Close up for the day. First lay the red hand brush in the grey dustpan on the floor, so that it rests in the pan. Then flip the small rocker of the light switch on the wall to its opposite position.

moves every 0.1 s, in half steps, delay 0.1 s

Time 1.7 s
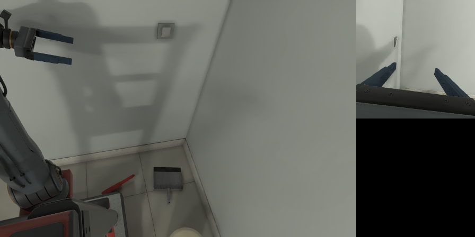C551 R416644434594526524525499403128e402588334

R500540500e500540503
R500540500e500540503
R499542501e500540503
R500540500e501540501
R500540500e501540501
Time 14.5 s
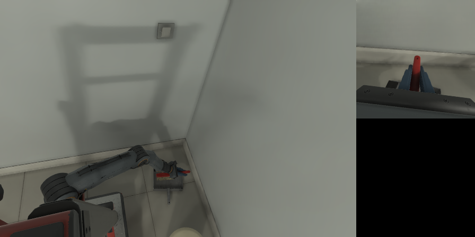C551 R581921444579559514517500401021e486786401

R507566498500500503500
R503556500
R500538500
R499528499
R500518500
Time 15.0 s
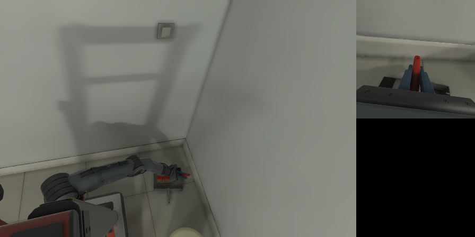C551 R583937444579560513516500401021e481806396

hold
hold
hold
R499500499
R500498500
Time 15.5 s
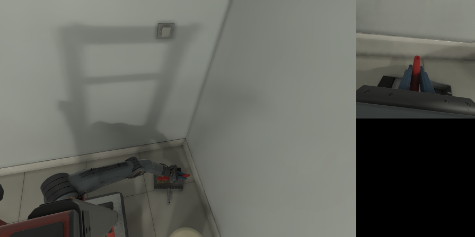C551 R583938444579560513517500401021e479810395

hold
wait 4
R499500499500500500532
hold
hold
hold
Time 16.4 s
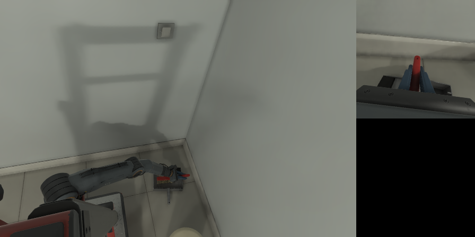C551 R583938443579560513517500401021e480809395

hold
hold
hold
R497484500
R494466500
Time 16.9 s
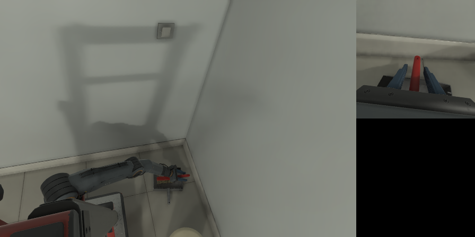C551 R583938443579560513516500401053e480809395

R487440499
R479428496
R473414497
R466414493
R464420494
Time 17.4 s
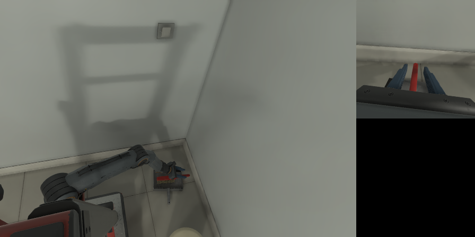C551 R578920443579560514517501401053e486785402

R467436494
R479462496
R493486499
hold
hold
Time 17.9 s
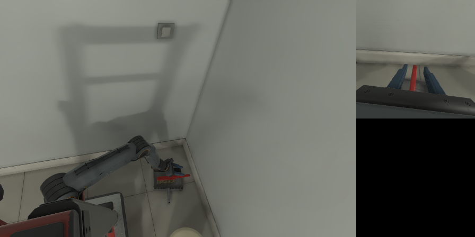C551 R572908442579560513517500401053e486767405

R496472504499498499500
R492442509499496499500
R489416515499494499500
R484402518499492499500
R482394519497492497500
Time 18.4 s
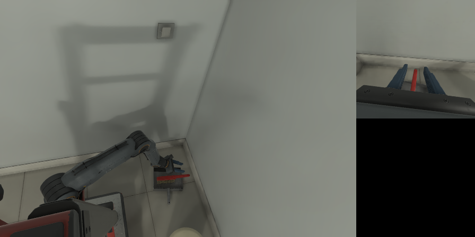C551 R570895444579559516520499402053e486756406

R481390518498492496500
R481392515500492497500
R481388515500492497460
R479388516498490496460
R479390516498490496460
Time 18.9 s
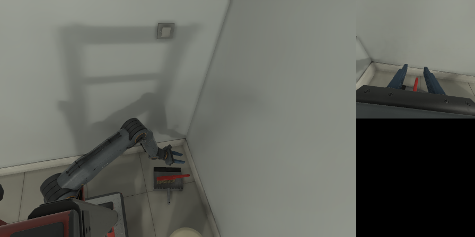C551 R564865448579557522528498404053e480729405

R478392515500490497500
R478392515501490496460
R479390513501490496480
R478390515501490499500
R478392515501490499500
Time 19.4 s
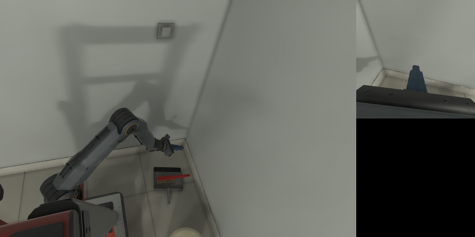C551 R558834453579554530537497407000e471704399

R476392516500488497500
R475392515500488497500
R475392515501488499500
R476390516501488499500
R476390516501488499500
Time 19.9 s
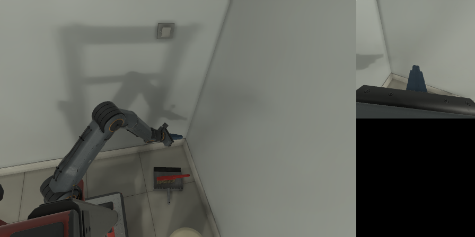C551 R552808456576552538546497411000e457682387

R474392516501488499500
R475392518500486500500
R475392518500486500500
R475390518501486501500
R474390519501484501500
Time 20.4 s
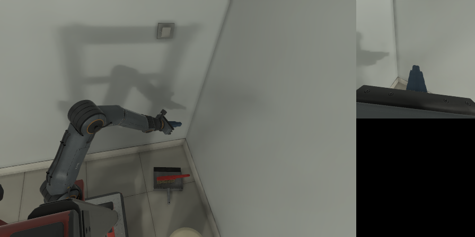C551 R545775462571551548558497418000e442667373

R477390519500484500500
R475392521500484500500
R475396521501484501500
R482424516501488501500
R489452512500492500500
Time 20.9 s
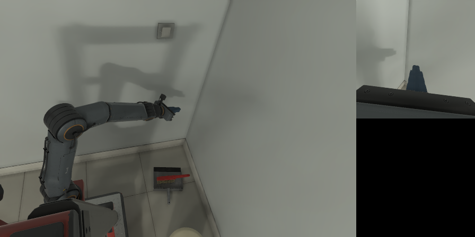C551 R538747467563551559569498428000e430660359

R490464510500494500500
R490462510500494500500
R490464510500494500500
R492464509500496500500
R485440513500492500500
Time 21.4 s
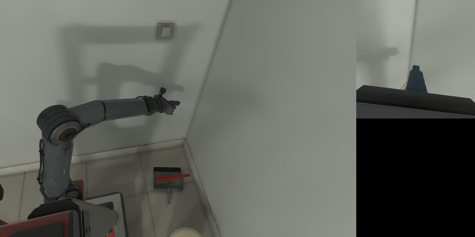C551 R536738469559551562573498432000e426658356

R478408521499486501500
R474392525500482503500
R473394526500480503500
R471392528501480501500
R474394528501480501500
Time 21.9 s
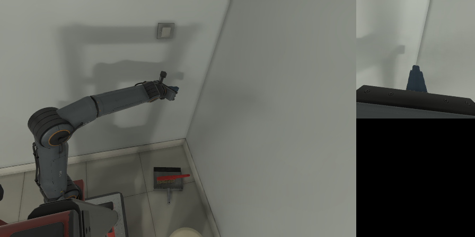C551 R530711475549552570582499443000e422657351

R473392529501478501500
R473394529500478503500
R473394529500478503500
R471396528501476501500
R468394528503476500500
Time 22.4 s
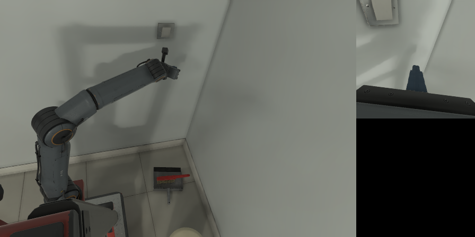C551 R522682483533553578592501461000e424657353

R467394529503476500500
R467398529503476500500
R467406524501476499500
R472422518503480497500
R479444513503486497500
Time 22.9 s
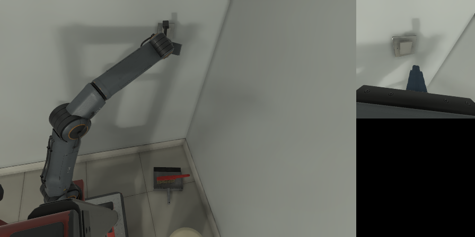C551 R513655490515552584598500482000e433661361

R488468507503492500500
R497488503503496500500
hold
R500500500
R499500501
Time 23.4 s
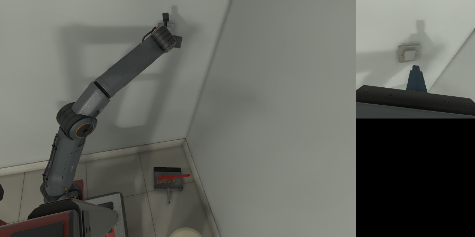C551 R511649491511550586599500487000e437663365

R496498516
R493496537
R488496551
R485496557
R489498544
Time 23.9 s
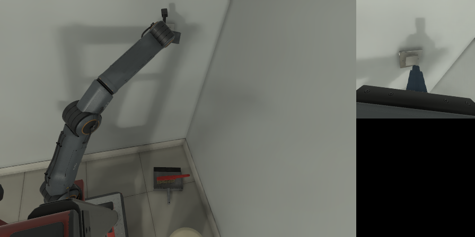C551 R509649500511550586599500487000e439665370

R492500529
R496496516
R498500511
R497500509
R496500510
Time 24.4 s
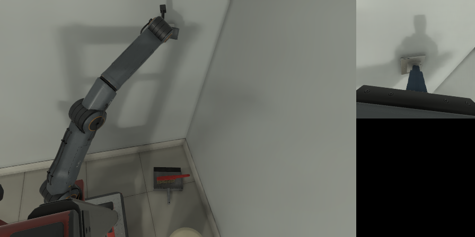C551 R508648506511550586599500487000e442669376

R495500511
R496500513
hold
R501500501500500500510
R501500499500500500505
hold
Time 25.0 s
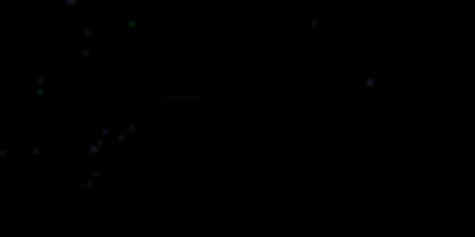C551 R507648507511550586599500487000e442669377

hold
hold
R508502477
R517504447500500500540
R523504420500500500540
